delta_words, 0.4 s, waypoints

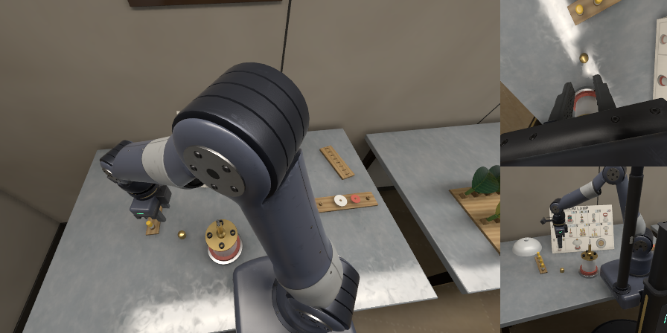R -244 558 263, 1 100 -1, 4 1 100, 30. Base. Head -7 53. Camera 750, 0 80 60, 100 0 0

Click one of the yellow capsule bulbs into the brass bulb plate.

R left 101 down 106 away 25 ccw 9 B500500500
